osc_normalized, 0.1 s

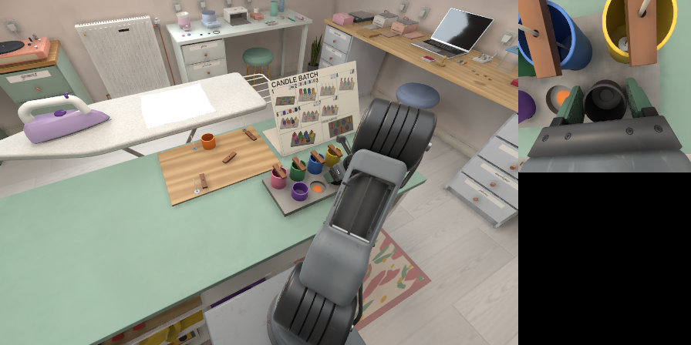R 400 -373 41, 46 2 -89, 4 -100 0, 65. Base. Head -26 48. Camera 11 132 687, 60 -29 -74, -44 -90 0

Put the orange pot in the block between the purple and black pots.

[0.000, 0.000, 0.075, 0.000, 0.000, 0.000, -0.52, 0.000, 0.000, 0.000, 0.000, 0.000]
